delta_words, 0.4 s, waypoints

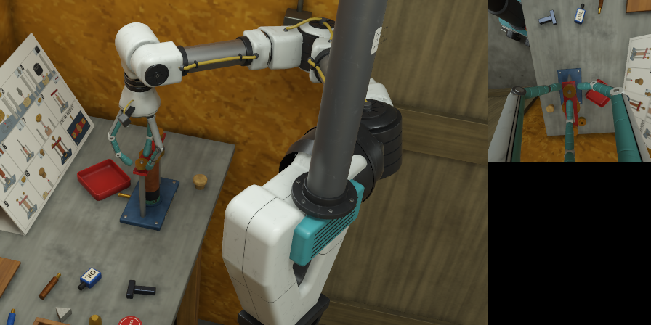R -146 1067 1205, 0 100 0, -69 0 72, 38, tips 0 -25 199, 22 12 200, -22 12 200. Base. Camera 2078, 5 66 75, 100 -8 0

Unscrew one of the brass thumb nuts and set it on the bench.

R down 3 cw 57 close 1t500501500i500500500m500500500 B500500500
